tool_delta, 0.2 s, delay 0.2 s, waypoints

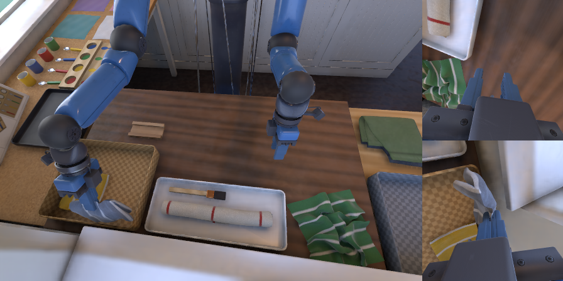R -358 548 120, -6 87 -50, -11 -50 -86, 4. L 169 586 284, -2 97 -25, 2 25 97, 32. Base. Camera 1540, -6 87 49, 100 6 0

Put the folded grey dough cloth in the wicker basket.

R499494513500500500498 L500500500499500500500 B500500500
